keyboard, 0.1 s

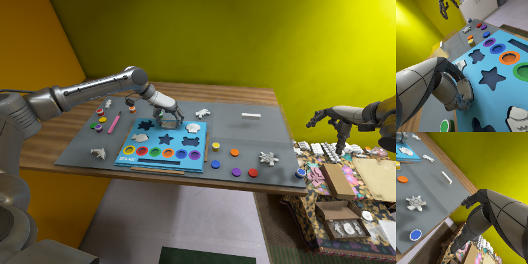R 413 435 409, 0 100 3, -23 -3 97, 104, tips 9 -10 133, 26 112 135, 6 113 135, -11 43 71. L -121 526 568, 2 100 0, -100 2 2, 56, tips 13 -14 134, 26 -84 136, 7 -87 135, -11 -47 60. Base. Head 15 46. Camera 574, 0 71 70, 100 0 0

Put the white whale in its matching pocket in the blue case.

L> x15 thumb 0 5 0 index 1 -3 0 middle 0 -2 1
